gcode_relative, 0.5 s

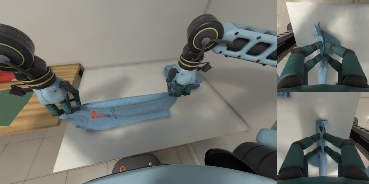R 349 -206 974, 0 0 -100, -100 -3 0, 0, tips 19 -9 129, 19 7 128, -19 8 128, -19 -8 129. L 341 200 975, 1 0 -100, 100 2 1, 0, tips 19 10 129, 19 -7 128, -19 -8 128, -19 8 128. Base. Camera 128 -13 1277, 63 -10 -77, -16 -99 0

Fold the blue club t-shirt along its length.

T1 G91 G1 X-2.5 Y-0.2 Z0.5 A0.0 B0.0 C0.0 S0.0
T2 G91 G1 X-3.2 Y-0.3 Z0.5 A0.0 B0.0 C0.0 S0.0
